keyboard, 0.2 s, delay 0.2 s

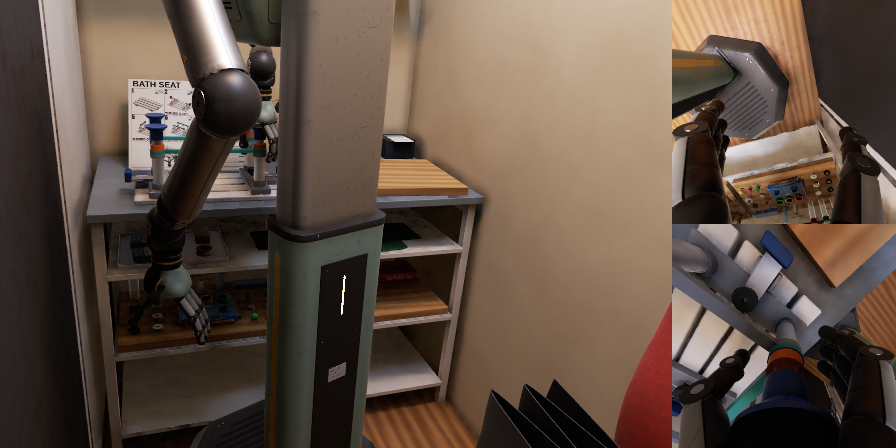R -190 371 1515, -1 100 1, 89 2 -46, 80, tips 0 -49 145, 23 47 147, 0 48 147, -23 47 146. L -308 632 1004, -2 100 -2, -100 -2 5, 126, tips 0 76 145, 23 -74 147, 0 -74 147, -23 -74 147. Base. Camera 1301, 2 35 94, 100 -6 0

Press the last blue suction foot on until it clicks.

R> x1
